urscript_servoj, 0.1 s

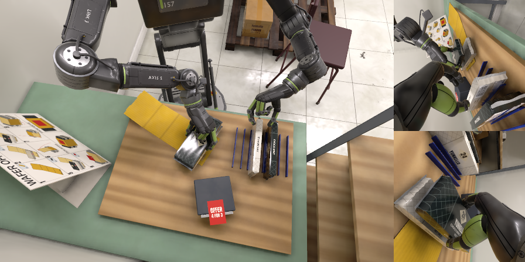R joints 89 18 -119 110 25 -70 62, 485 -33 83, 39 -39 -84, 71 70 0, 75, tips 14 3 125, 24 93 126, 6 93 125, -10 43 56, -22 42 51. L joints 16 41 -12 106 89 -67 -111, 484 191 133, 71 -30 -64, 39 92 0, 39, tips 15 -19 124, 24 -74 126, 6 -74 126, -10 -40 66, -21 -39 60. Torso joints 452. Base. Camera 737 -72 797, -37 5 -93, 20 98 -2
servoj([1.5491, 0.3152, -2.0821, 1.9224, 0.4370, -1.2171, 1.0803]) # right
rq_move(57) # right
set_thumb([0.014, 0.003, 0.125]) # right
set_index([0.024, 0.093, 0.126]) # right
set_middle([0.006, 0.093, 0.125]) # right
set_ring([-0.010, 0.043, 0.056]) # right
set_little([-0.022, 0.042, 0.051]) # right
servoj([0.2831, 0.7222, -0.2036, 1.8559, 1.5448, -1.1774, -1.9375]) # left
rq_move(150) # left
set_thumb([0.015, -0.019, 0.124]) # left
set_index([0.024, -0.074, 0.126]) # left
set_middle([0.006, -0.074, 0.126]) # left
set_ring([-0.010, -0.040, 0.066]) # left
set_little([-0.021, -0.039, 0.060]) # left
set_torso([0.452])
set_base([0.000, 0.000, 0.0000])

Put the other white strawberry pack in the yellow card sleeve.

servoj([1.5209, 0.2995, -2.0865, 1.9007, 0.4119, -1.2327, 1.0965]) # right
rq_move(97) # right
set_thumb([0.015, 0.032, 0.123]) # right
set_index([0.023, 0.082, 0.127]) # right
set_middle([0.006, 0.077, 0.123]) # right
set_ring([-0.010, 0.043, 0.055]) # right
set_little([-0.021, 0.041, 0.052]) # right
servoj([0.2692, 0.7156, -0.2125, 1.8329, 1.5436, -1.1748, -1.9642]) # left
